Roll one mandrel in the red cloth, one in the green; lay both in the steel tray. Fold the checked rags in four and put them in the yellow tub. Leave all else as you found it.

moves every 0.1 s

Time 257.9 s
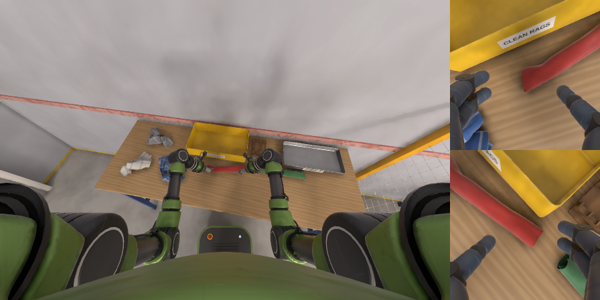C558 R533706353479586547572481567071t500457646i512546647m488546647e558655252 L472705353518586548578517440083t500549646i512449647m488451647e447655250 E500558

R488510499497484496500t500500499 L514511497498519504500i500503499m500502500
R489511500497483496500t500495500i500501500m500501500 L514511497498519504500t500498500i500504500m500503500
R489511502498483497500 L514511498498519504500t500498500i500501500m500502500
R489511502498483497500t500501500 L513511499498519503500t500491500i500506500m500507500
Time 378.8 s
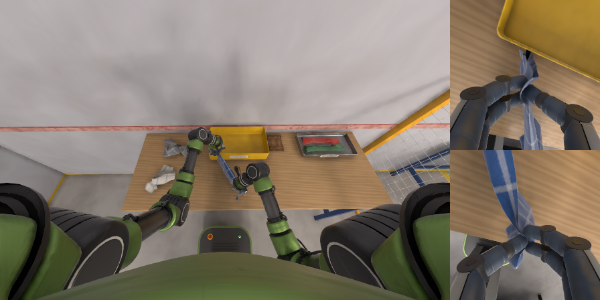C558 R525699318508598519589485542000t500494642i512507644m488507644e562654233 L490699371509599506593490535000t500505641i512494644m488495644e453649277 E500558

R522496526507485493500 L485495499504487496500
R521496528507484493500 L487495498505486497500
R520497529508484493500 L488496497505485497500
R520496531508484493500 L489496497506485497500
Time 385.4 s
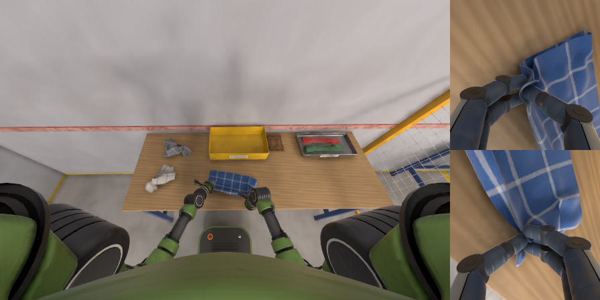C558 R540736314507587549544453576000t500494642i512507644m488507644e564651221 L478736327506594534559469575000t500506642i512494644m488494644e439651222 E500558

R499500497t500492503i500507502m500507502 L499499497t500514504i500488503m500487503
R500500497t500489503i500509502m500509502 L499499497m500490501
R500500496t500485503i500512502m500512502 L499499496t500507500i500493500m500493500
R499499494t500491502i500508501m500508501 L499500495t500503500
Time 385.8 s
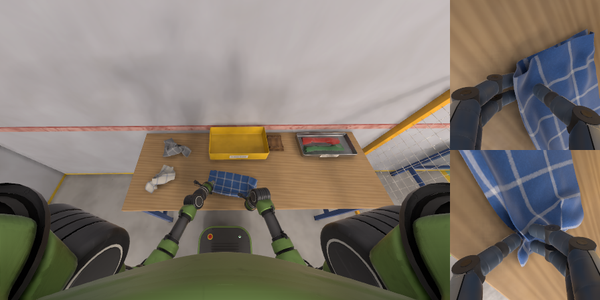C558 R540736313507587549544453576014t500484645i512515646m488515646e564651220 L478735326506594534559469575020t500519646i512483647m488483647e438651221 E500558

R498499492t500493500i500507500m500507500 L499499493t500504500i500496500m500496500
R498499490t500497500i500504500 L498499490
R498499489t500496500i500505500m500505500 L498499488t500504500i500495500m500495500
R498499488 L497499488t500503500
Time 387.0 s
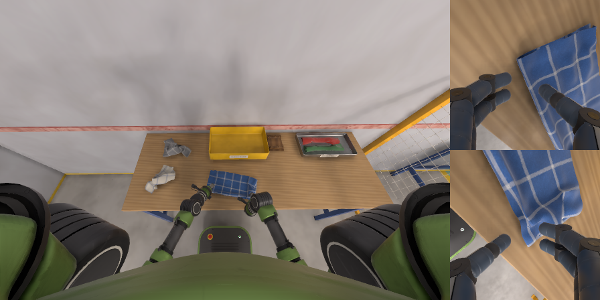C558 R539728305507588548548455576035t500473645i512526646m488526647e568648213 L477729318506594533560470574034t500526646i512475647m488475647e435648213 E500558

R501484502495514508500t500498500i500502500m500502500 L502483501493510505500t500502500i500498500m500498500
R502487504494515509500 L504485502493511505500
R502489507494515509500t500498500i500502500m500502500 L506488503492511506500t500502500i500498500m500498500
R503491509494515509500 L508490504492511506500
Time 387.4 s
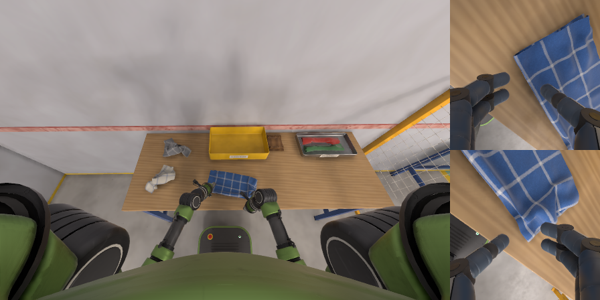C558 R539723306505591541564466569039t500471646i512528647m488527647e564649213 L478724318504597524570480568039t500528646i512473647m488473647e436649215 E500558

R503493511494515509500t500498500i500502500m500502500 L508492505493510506500t500502500i500498500m500498500
R503495513495514508500 L509494506493510505500i500498500
R503497513496512507500 L508496505494509504500t500502500m500498500
R503498511497509505500i500501500m500501500 L507497505495507503500
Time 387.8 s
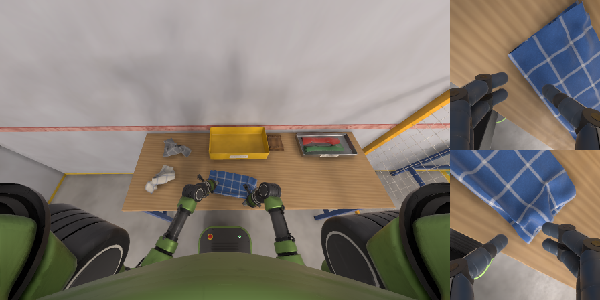C558 R540721310502594534578477558043t500469646i512529647m488529647e560650217 L481721320500599516579490560043t500530646i512471647m488471647e438651221 E500558

R502499508498506504500 L505498503497504502500m500499500
R501499504
hold
hold
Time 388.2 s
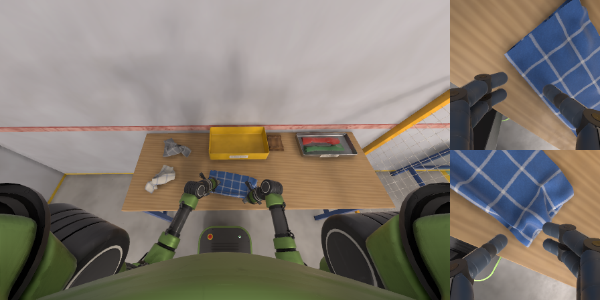C558 R541721312501595532582481555043t500469646i512530647m488530647e559651219 L482721321498599513581494558044t500531646i512470647m488470647e439652223 E500558

hold
R500500504499502500500 L503501499500501500500
R499500510497505501500 L507503500499503501500
R499500517495508501500 L512504500499505501500
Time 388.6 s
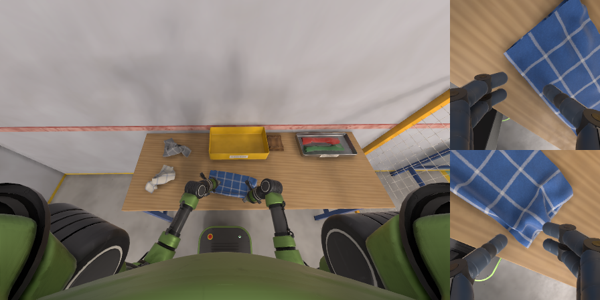C558 R541721314501595531583482553043t500469646i512530647m488530647e559651221 L483721321498599513582494557044t500531646i512470647m488470647e439652224 E500558

R498500523494511502500 L516505500499506501500
R496501528493514503500 L520507498499507501500
R495502529492515503500 L523507498499508501500t500499500
R494502529492516503500 L524507498499508502500
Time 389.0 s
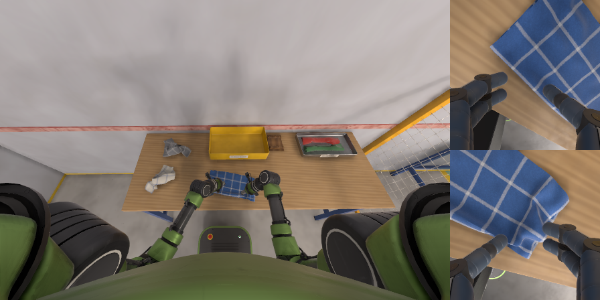C558 R540722322503597523590488541043t500469646i512530647m488530647e558654231 L489724320498599512587496550044t500531646i512470647m488470647e439653228 E500558

R492503529492516503500 L524508498499508502500
R491503529492517503500 L524508498499508501500
R489504528492517504500 L524508498499509501500
R487505526492517503500 L524507498499509501500
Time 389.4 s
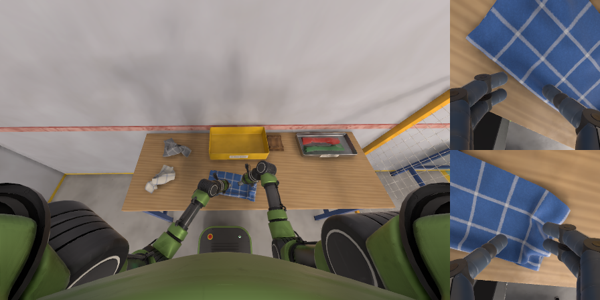C558 R537723332503599512597495523043t500469646i512530647m488530647e558655244 L497727320497599511591499541043t500531646i512470647m488470647e440654234 E500558

R483507525492516502500 L524507498499508501500m500501500
R477510524492516501500 L524507498498508501500
R472512523492516500500 L524507498498508501500
R469513521493516500500 L523507499499508501500
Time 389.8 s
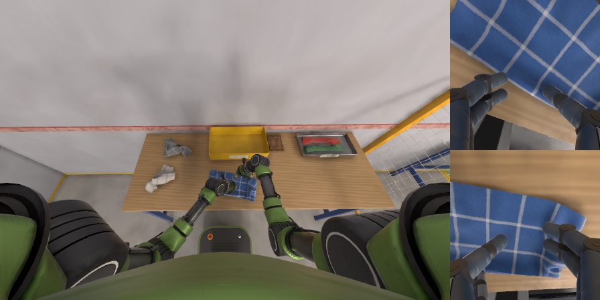C558 R531726340502600502600497506043t500469646i512530647m488530647e556654257 L505729320496599510594501533043t500531646i512470647m488471647e443655240 E500558

R468513518494514500500t500501500i500499500m500499500 L521506498499507501500
R473511514495512501500 L516505498499506501500
R479509509496509501500 L512503498499505501500
R487505505 L507501499
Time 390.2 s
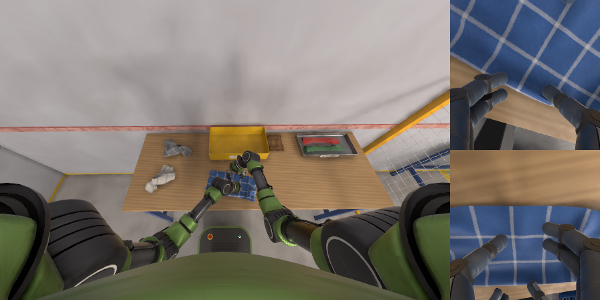C558 R520731346502600493599497489042t500470646i512529647m488529647e553653266 L512731319495599509597503524043t500531646i512470647m488471647e446655244 E500558

hold
L501500499
hold
hold
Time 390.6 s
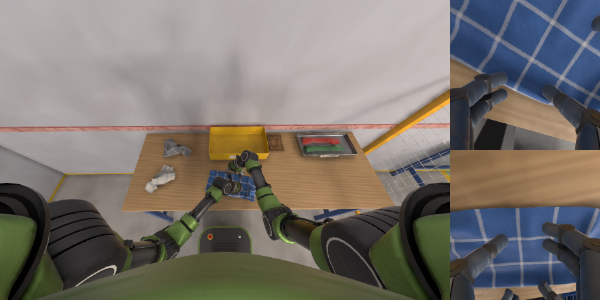C558 R518732347502600493599498487042t500470646i512529647m488529647e553652267 L513732319495599509597503523043t500531646i512470647m488471647e446655245 E500558

R500502499 L500502501
R499505500 L500504502
R499508500 L501508504
R499511500 L501511504
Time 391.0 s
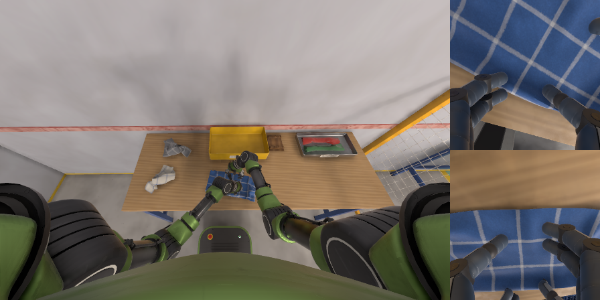C558 R518734347502600493599498487042t500470646i512529647m488529647e553652268 L513734320495599509597503523043t500531646i512470647m488471647e447655246 E500558

R499513500 L501513502
R499513499 L500513500
R500511499 L500511499
R500508499 L500509499
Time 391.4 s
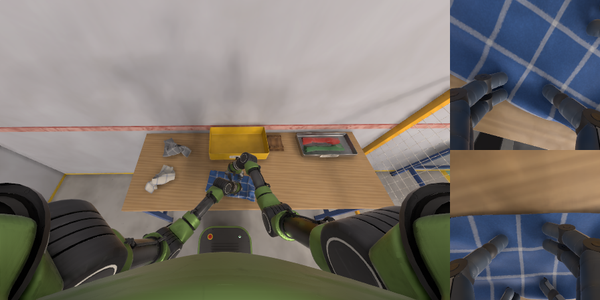C558 R518738347501600493599498487042t500470646i512529647m488529647e552652269 L513738321495600508597503523043t500531646i512470647m488471647e448655247 E500558

L500505500
R500503498
Rt500499500
Lt500501500
hold
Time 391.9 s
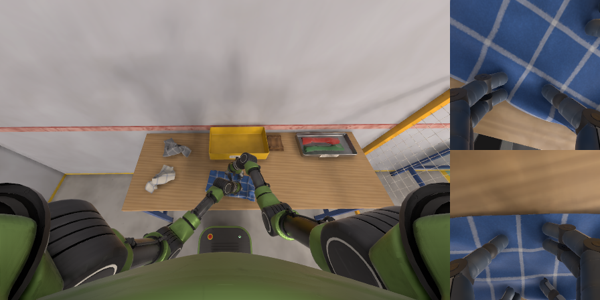C558 R518739348501600493599498487041t500470645i512529646m488529647e552652271 L513739322496600509597502523042t500530645i512470647m488471647e449655248 E500558

hold
Rt500502500i500499500m500497499 Lt500498500i500503500m500502500
Rt500508498i500494499m500493498 L499503499t500492498i500507498m500507498
R500503499t500514496i500489498m500489497 Lt500486496i500511497m500511497
Rt500514496i500488498m500489498 Lt500486496i500511497m500511497
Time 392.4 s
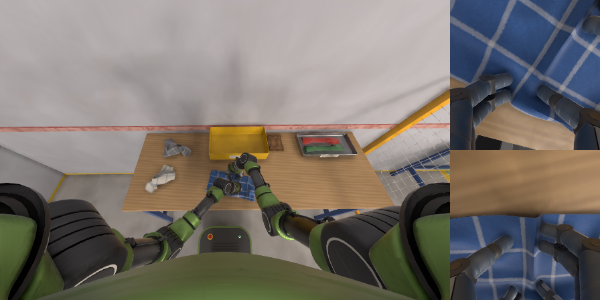C558 R518739347502600493599497487025t500480643i512523645m488521645e552652270 L513739321495599509597503523026t500520643i512478645m488478644e449655248 E500558

Rt500508498i500492499m500493499 Lt500493499i500506499m500507500
Rt500502501i500497501m500497501 Lt500499501i500502501m500503501
Rt500498502m500500501 Lt500502502i500499501m500500501
Rt500497502i500501502m500501501 Lt500502502i500499501m500500501
Rt500497502m500502501 Lt500503502i500499501m500499502
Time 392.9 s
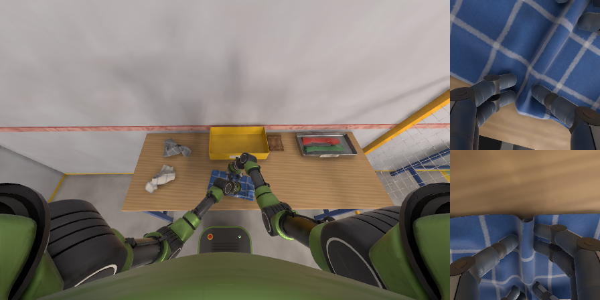C558 R518739348502600493599497487018t500483643i512519645m488517645e552652271 L513739321495599509597503523019t500517643i512481645m488482645e449655248 E500558

Rt500495502i500503502m500504501 Lt500505502i500497501m500497502
Rt500492502i500506502m500507501 Lt500508502i500495501m500494501
Rt500492502m500507501 Lt500509502i500494501m500493501
Rt500491502i500507502 Lt500509502m500493501
Rt500492502i500507502 Lt500509502m500494501
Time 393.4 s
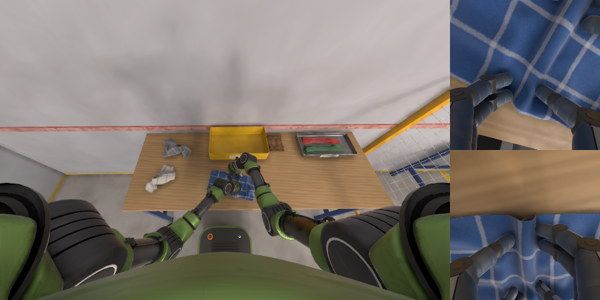C558 R518739348501600493599498487026t500478645i512521645m488524646e552652271 L513739322495599509597503523027t500521644i512476646m488478646e449655248 E500558

R501503498t500492501i500507501 Lt500508502i500499500m500495501
Rt500493501i500507501 Lt500508502m500496501
Rt500501500i500500501m500498500 Lt500500501i500502499m500501500
Rt500508499i500495500m500495499 Lt500493499i500506499m500506499
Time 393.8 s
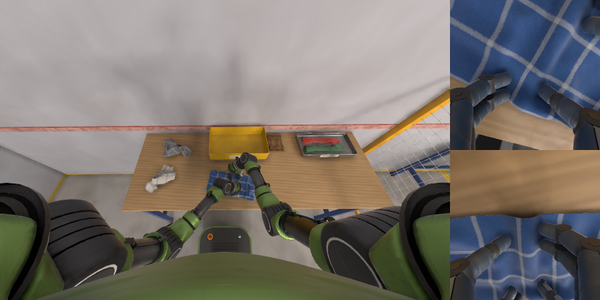C558 R518739348501600493599498487034t500474645i512525646m488525647e552652271 L513739322495599509597502523033t500525645i512475646m488474646e449655248 E500558

Rt500514496i500489498m500490497 Lt500487496i500510497m500510497
Rt500517494i500486496m500487496 Lt500486495i500511497m500511497
Rt500510497i500491498m500492498 Lt500492498i500507499m500507499
Rt500502500i500497500m500498500 Lt500499501i500502501m500502501
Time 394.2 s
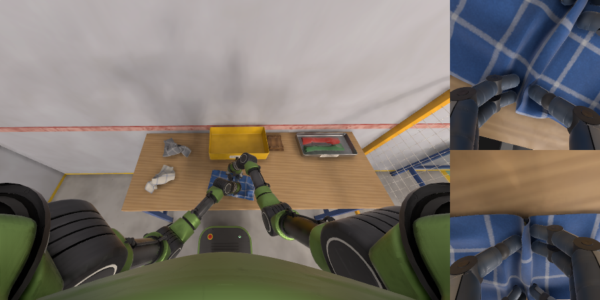C558 R518739347502600493599497487006t500490640i512513643m488513643e552652270 L513739321495600509597503523010t500512641i512486644m488484644e449655248 E500558

Rt500497503i500501503m500501502 Lt500503503i500499502
Rt500496503i500502503m500502502 Lm500499502
Rt500496502i500502502m500502501 Lt500503502i500499501
Rt500495502i500505502m500504501 Lt500505502i500497501m500497502
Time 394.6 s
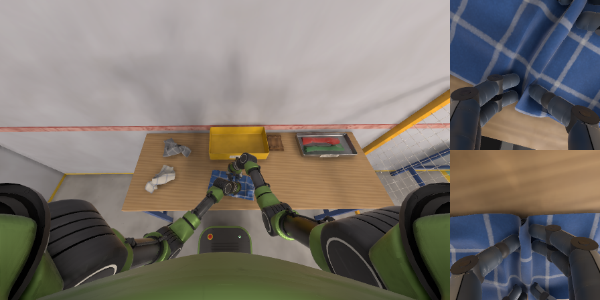C558 R518739347502600493599498487010t500487643i512513644m488515645e552652270 L513739321495599509597503523012t500513643i512485646m488485645e449655248 E500558

Rt500492502i500508502m500505501 Lt500508502i500495501m500495502
Rt500491502i500508502m500506501 Lt500508502i500495501m500494502
Rt500491502i500509502m500504501 Lt500509501m500493501
Rt500492502i500508502 Lt500508501m500494501
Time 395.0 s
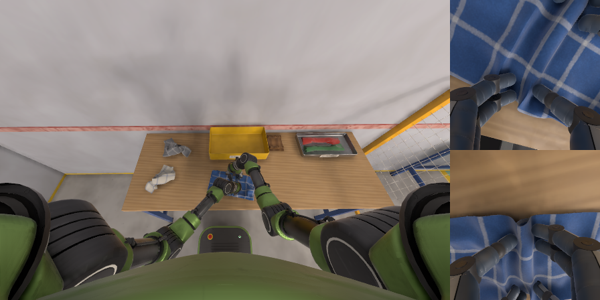C558 R518739348501600493599498487020t500481644i512517645m488520646e552652271 L513739321495599509597503523021t500519644i512480647m488482646e449655248 E500558

Rt500493502i500508502 Lt500507502m500494502
Rt500493502i500507502 Lt500506502i500499500
Rt500500501i500501501m500498499 Lt500500501i500503499m500500501
Rt500507498i500495499m500493498 Lt500492498i500508498m500506499
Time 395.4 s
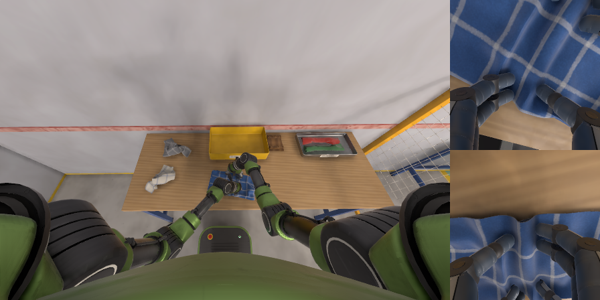C558 R518739348501600493599498487025t500478645i512521646m488521647e552652271 L513739322495599509597503523026t500522645i512480647m488479646e449655248 E500558

Rt500514495i500490497m500489496 Lt500486495i500512496m500511496
Rt500515494i500488497m500488496 Li500511497
Rt500509497i500492499m500493498 L500502499t500494498i500505499m500506499
Rt500501501i500498501m500498501 Lt500501501i500500501m500501501
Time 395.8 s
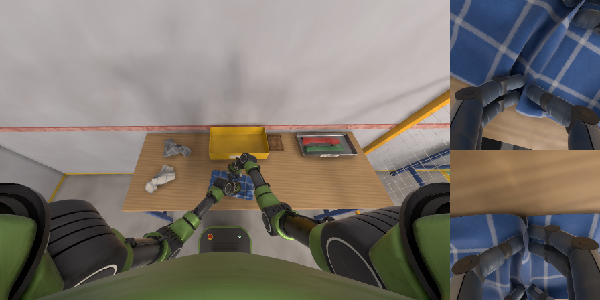C558 R518739347501600493599498487001t500492640i512511643m488510643e552652270 L513739321495600509597503523003t500510641i512491643m488488643e449655248 E500558

Rt500496503i500501502m500501502 Lt500503503m500499502
Ri500502502m500502502 Lt500503502i500498501m500498501
Rt500494502i500504502m500504501 Lt500504502i500496501m500497502
Rt500495503i500504503m500504502 Lt500505503i500494502m500496503
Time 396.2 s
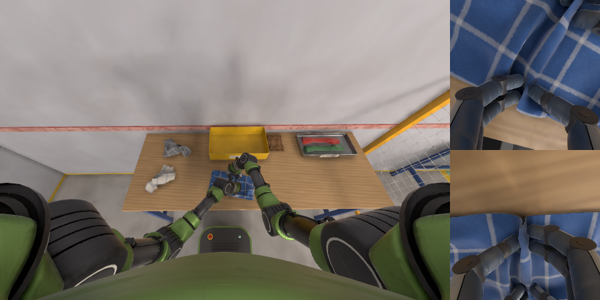C558 R518739347501600493599498487006t500489643i512511644m488512645e552652270 L513739321495599509597503523007t500512643i512489645m488488644e449655248 E500558

Rt500495503i500505503m500504502 Lt500506503i500495502m500495503
Rt500498501i500503502m500500501 Lt500502501i500500501m500498501
Rt500506498i500497500m500493498 Lt500493498i500508498m500505499
Rt500512494i500492497m500488495 L499503499t500487494i500513495m500510496
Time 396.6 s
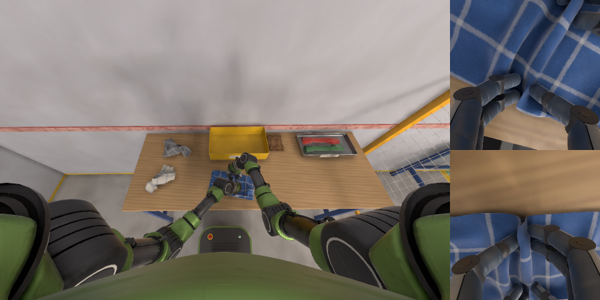C558 R518739348501600493599498487007t500487644i512511645m488513646e552652271 L514739321495599509597503523009t500513644i512487646m488488645e449655248 E500558

Rt500510496i500493498m500491496 Lm500509497
R500502499t500510495i500492497m500491496 Lt500488494i500510496m500510496
Ri500493498 Lt500489495i500509497m500509497
Rt500516492i500487495m500486494 Lt500482490i500515493m500514494
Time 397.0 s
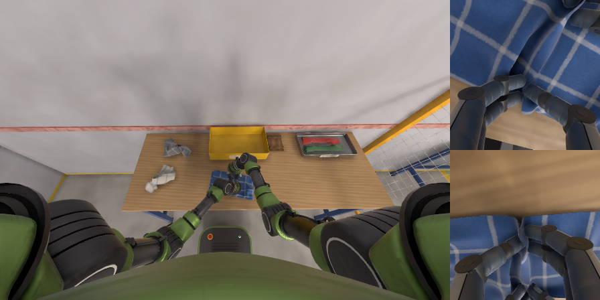C558 R518739347501600493599498487000t500493641i512507644m488508644e552652270 L513739321495599509597503523000t500509642i512492644m488492644e449655248 E500558

Rt500519489i500485493m500483492 Lt500479488i500517492m500516493
Rt500520488i500484492m500482491 Lt500478487i500518491m500517492
Rt500520488i500483492 Lt500477487
R501502499
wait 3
R501499499 L499498498
R501495499 L499494498
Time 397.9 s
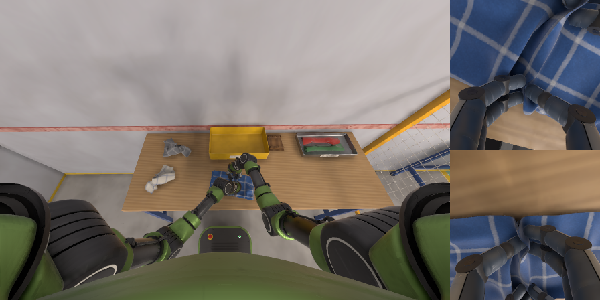C558 R518739347501600493599498487000t500494641i512507643m488507644e552652270 L513739321495599509597503523000t500509642i512493644m488493644e449655248 E500558

R501489499 L499488498m500517492
R500483499m500483491 L500483498
R500478499 L500479498
R500475499 L500477498
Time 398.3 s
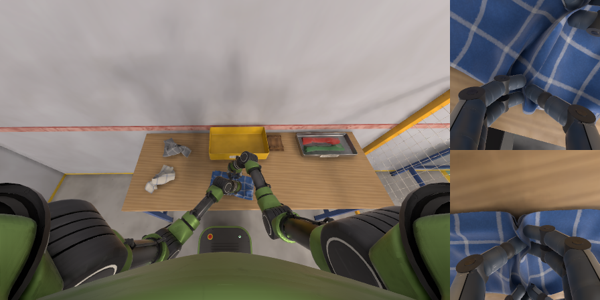C558 R518733347501600493599498487000t500495641i512506644m488506644e553652268 L513733321495599509597503523000t500509642i512493644m488493644e448655246 E500558

R500475500 L499477499i500519491
R500477500 L500478499
R500482500 L500482499
R500486500 L500486499
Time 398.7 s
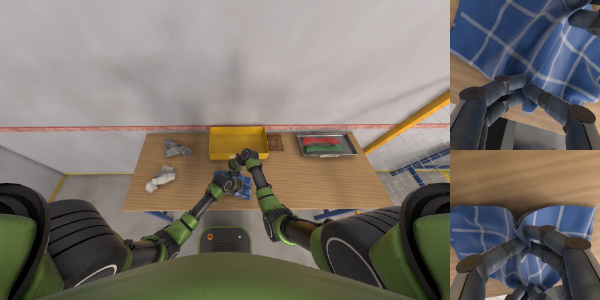C558 R518726347501600493599498487000t500495641i512506644m488506644e553653266 L513726321495599509597503523000t500509642i512493644m488493644e447655245 E500558

hold
hold
hold
hold
R500492500500500501500 L500493499501500499500
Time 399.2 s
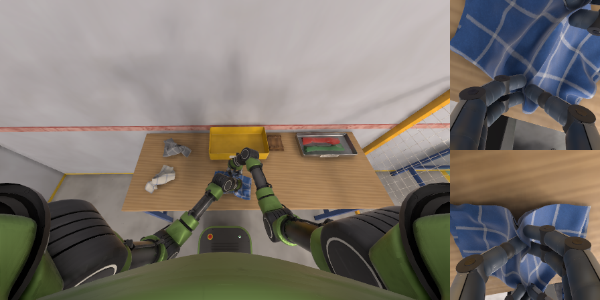C558 R518725347501600493599498487000t500495641i512506644m488506644e553653266 L513725321495599509597503523000t500509643i512493644m488493644e446655245 E500558

R500485500501500502500 L500486499501500497500
R501476500502499504500 L500476499501500495500
R501470500502499505500 L501470499501501494500
R502463501503498506500 L502463500502501493500
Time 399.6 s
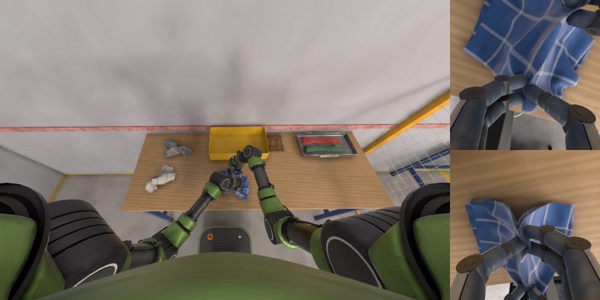C558 R518717347497600494599503488000t500495641i512506644m488506644e554653264 L514716321501599510597497523000t500509643i512493644m488493644e445655243 E500558

R502459502503498506500 L503460501503501493500
R503458503504497505500 L503459502503500493500
R503458504504497505500 L504459503503500493500
R504460505504497504500 L505460504503500493500
